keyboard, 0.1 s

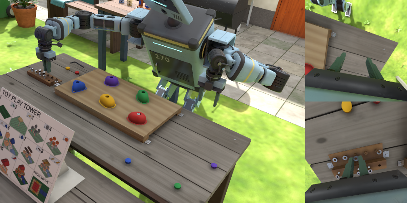R -510 837 1539, 0 100 0, 81 0 -59, 15. L 320 729 1172, 0 100 0, 86 0 -51, 62. Base. Camera 1684, 5 54 84, 100 -9 0

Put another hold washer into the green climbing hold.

R> d18 r17 s7 x4
